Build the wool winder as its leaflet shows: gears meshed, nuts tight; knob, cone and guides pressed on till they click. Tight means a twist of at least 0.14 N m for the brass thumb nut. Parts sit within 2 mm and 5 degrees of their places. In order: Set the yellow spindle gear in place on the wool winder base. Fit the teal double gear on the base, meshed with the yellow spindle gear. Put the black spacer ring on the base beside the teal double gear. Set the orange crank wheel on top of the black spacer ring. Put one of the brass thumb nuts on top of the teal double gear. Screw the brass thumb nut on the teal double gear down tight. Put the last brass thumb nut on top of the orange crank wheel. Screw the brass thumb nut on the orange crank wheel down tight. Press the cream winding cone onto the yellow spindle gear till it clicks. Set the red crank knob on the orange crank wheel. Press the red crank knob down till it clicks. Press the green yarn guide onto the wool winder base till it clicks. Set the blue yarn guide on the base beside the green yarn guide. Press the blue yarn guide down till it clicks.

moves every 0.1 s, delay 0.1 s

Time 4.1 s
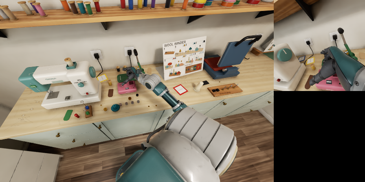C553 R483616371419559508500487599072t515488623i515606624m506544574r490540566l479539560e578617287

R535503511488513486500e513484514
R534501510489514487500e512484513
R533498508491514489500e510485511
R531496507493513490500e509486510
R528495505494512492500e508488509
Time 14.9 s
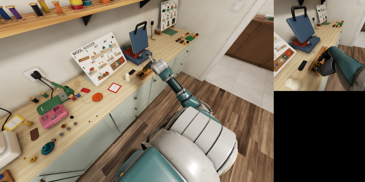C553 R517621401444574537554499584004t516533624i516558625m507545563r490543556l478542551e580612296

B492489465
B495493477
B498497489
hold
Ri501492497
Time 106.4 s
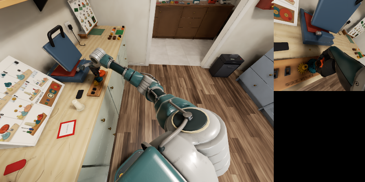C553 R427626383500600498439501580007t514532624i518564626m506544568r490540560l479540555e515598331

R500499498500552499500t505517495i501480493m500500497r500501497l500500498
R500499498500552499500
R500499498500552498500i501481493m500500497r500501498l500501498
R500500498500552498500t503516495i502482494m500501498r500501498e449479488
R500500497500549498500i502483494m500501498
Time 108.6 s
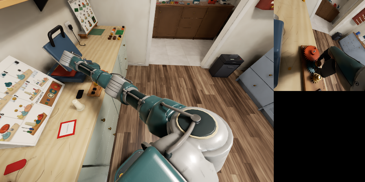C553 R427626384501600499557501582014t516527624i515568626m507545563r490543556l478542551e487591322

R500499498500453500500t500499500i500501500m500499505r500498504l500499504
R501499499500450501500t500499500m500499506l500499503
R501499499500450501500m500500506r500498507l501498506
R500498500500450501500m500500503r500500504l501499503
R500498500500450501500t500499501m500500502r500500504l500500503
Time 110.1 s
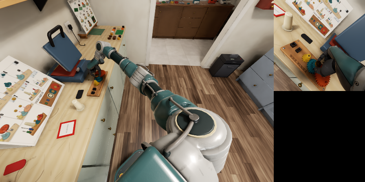C553 R427626384500600499402500479011t515528625i515566626m507543574r490540566l479540559e507585335

R501499499500525499500t501516495i502485495m500500497r500500497l500500497
R501499499500541499500t502520494i503482494
R501499498501549500500i503481494m500500497r500500497
R500499498501550500500t503519494m500500497r500500497l501501498
R500499498500550500500t504518494m500500497l501501498
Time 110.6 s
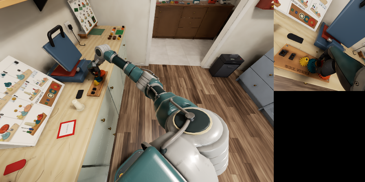C553 R427626383501600499408501538008t514531624i515564625m507544570r490540562l479540556e517595333

R500499498500551500500i503480493m500500497r500500497l501501498
R500499498500552500500i503481493m500500497r500501497l500500498
R500499498500552499500
R500499498500551499500t503517494i503481494m500500497r500501498l500500498e461496490
R500499498500551499500
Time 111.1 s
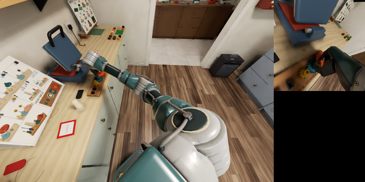C553 R427626383500600499475501597007t515531624i515564625m507544566r490541558l479540553e506598328

R500499498500552499500
R499499498500551498500t503519494m499501498r500501499l500501499
R499499498500545498500
R500499498499538499500
R500499498499533499500t504518494i503483494r500501499
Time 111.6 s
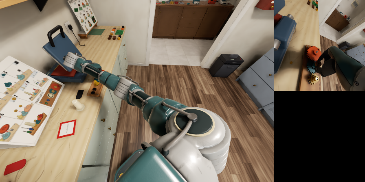C553 R427626384500600500558500582008t514530624i515563625m506545562r490542557l478542551e482587321

R500499497500522499500
Rt504517495i503484495
R500499497500502500500
Rt503513496i501487496r499501499
Rt503507498i500493498
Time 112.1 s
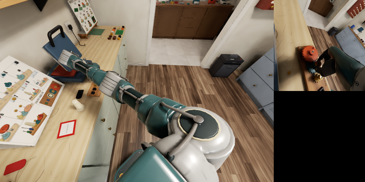C553 R427626384501600499577500563008t515531624i516564625m506545562r490542556l478542551e475579319

Rt502506498i500494498
Rt501503499i501497499
Rt499500500i501499500r501499500
R501499498500498500500t500499500i501500500
R501499498500495500500t500498500i501500500
R501499499500484500500t500497500i500501500
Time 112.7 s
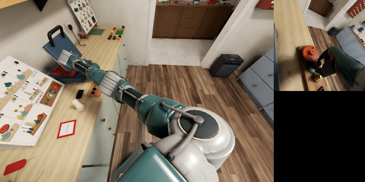C553 R427626384501600499576500565011t515529624i516567626m506545562r490542556l478542551e476581319

R501499499500472501500t500496500i500503500e532529512
R502500499500463501500
R502499499500457500500m500500501r500500501
R501499498500452500500t500499500m500499505r500500503l500499501
R500499498500450501500t500499500i499500500m500498507r500499503l501498505e546515514
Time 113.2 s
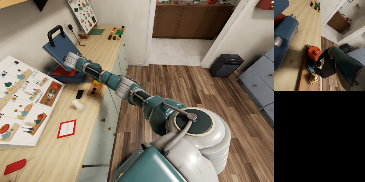C553 R427626384501600499525501597017t515525624i516570626m506545563r491542556l478542551e497595325

R500499499500450501500m500498508r499498506l500499504
R500499499500450501500m500500503r499500504l500499503
R500499499500450501500m500500502r500500503l501498503
R500499500499450501500m500500502r500500502l501499503
R500498500499450501500m500500502r500500502
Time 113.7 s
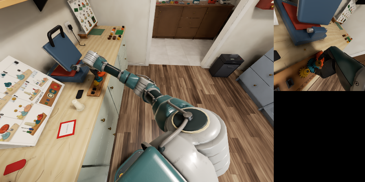C553 R427626383502600499438502579016t515525624i515570626m506543571r490541563l479539557e515597332

R500498501499450502500m500500502r500500502
R500498500499450502500m500501502r500500502l500500502
R500498500499450502500
R499498499500453501500t500502501i500496500
R499498499500468501500t500504501i500494500
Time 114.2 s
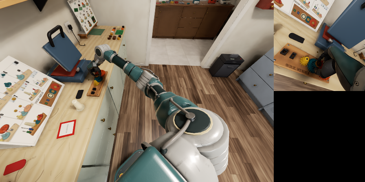C553 R427626383501600499400501500017t515525624i515570626m506543573r490541566l479539560e510587335

R500499498500485501500t500505500i500494500
R501500498500498500500t500502499i500498499
R501499499500509500500t501508498i501493498l500500499
R501499499500526500500t501515496i502486496m500500497r500500497l501500497
R501499499500541499500t502518495i503483495
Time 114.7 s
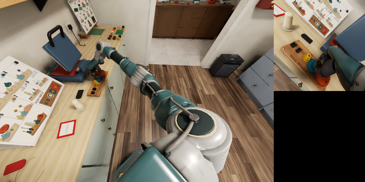C553 R427626383501600499401501489010t515529624i515564625m506543574r490541566l478539559e511588335

R501499499501548499500m500500497r500500497l501501497
R500499498501549500500t502518494i503480493m500500497r500500497l501501497
R500499498500550500500m500500497
R500499499500551500500m500500497r500500497l500500498
R500499499500552500500m500500497l500500498
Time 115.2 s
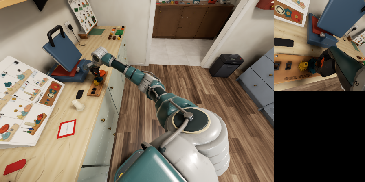C553 R427626383501600498427502568008t515531624i517564626m506543568r490541561l479540555e516596332

R501499499500552500500t503517494m500500497r500501497l500500498
R500499499500552499500
R500499498500551498500m500501497r500501498l500501499
R500499498500551498500e452483488
R500499498500551499500
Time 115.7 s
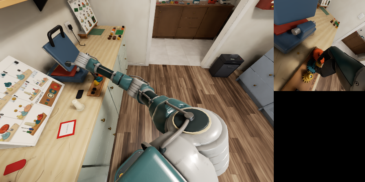C553 R427626384500600498512502599009t516530624i517564625m506544564r490542557l479540552e496594326

R500499498501545499500m500501499r499501499l500501499
R500499498500537499500
R500499498500533499500
R500499497500522499500
hold
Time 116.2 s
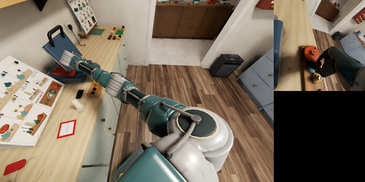C553 R427626384501600499575500566009t516530624i517563625m506545562r490543556l478541551e476579319

R501499497500501500500
hold
Rt501516495i501484494
Rt500507498i500493498
R500499497500500501500t500499500i501500500
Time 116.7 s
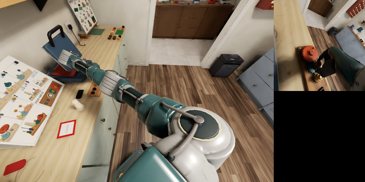C553 R427626384501600499577499563010t516530624i516564625m506545562r490543556l478541551e476579319

R500499497500498501500i501501500
R500499498500494500500t500498500i501501500
R501500499500483500500t500497500i500501500
R501499499500471501500i500501500
R502500498500463501500t500498500i500501500e541531514
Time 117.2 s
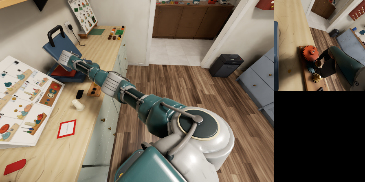C553 R427626384501600499566500575014t516527624i517567626m506545562r490543556l478541551e484587322

R501499499500457500500m500499502r500499502l500499501
R500499499500452500500t499499501i499501500m500498507l500499503
R500499498500450501500i499501500m500498507r500498506
R501499498500449501500t499499500m500499507r500499504l501499505
R500499499500449501500i499501500m500500505l501499504e540502513
